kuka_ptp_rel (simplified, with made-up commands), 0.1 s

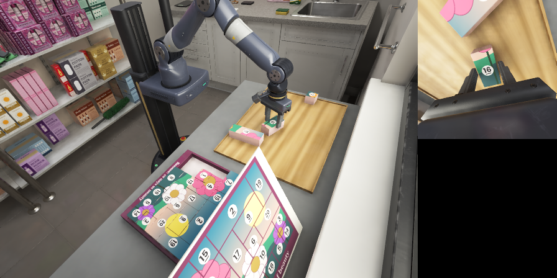R joints 5 57 63 0 59 105, 621 -52 50, -1 0 -100, -94 35 1, 49. Torso joints 556. Base. Camera 845 -746 653, -46 56 -69, 83 56 -10

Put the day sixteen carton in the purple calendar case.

PTP_REL {A1 -0.05, A2 -0.02, A3 0.08, A4 -0.03, A5 0.04, A6 0.06}
GRIP(35.2)
